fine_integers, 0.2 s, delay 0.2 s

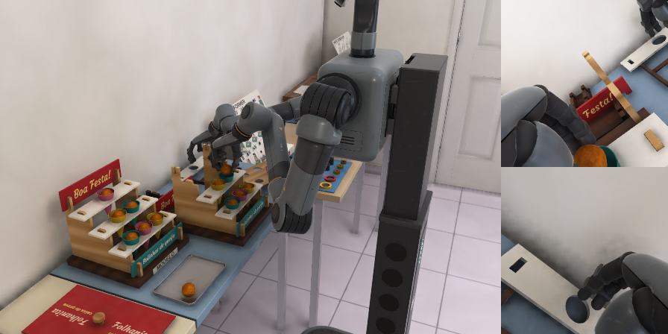R 695 -209 56, 0 1 -100, 100 4 0, 64, tips 17 7 124, 27 86 125, 6 87 125, -13 40 67. L 449 34 180, 2 0 -100, -100 -4 -2, 29, tips 17 -23 124, 25 -68 125, 6 -70 125, -13 -41 60. Base. Camera -256 1287 837, 40 -81 -42, -90 -44 -1
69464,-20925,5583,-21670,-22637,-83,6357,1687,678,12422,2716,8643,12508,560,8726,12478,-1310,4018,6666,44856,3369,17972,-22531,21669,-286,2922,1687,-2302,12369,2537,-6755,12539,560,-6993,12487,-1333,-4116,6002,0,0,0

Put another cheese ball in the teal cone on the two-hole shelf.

69471,-20920,5581,-21671,-22638,-83,6379,1695,657,12420,2680,8664,12507,560,8742,12480,-1314,4017,6676,44872,3384,16765,-22500,21623,-339,2736,1683,-2342,12368,2536,-6748,12534,560,-6991,12482,-1333,-4116,6102,-2,-1,0
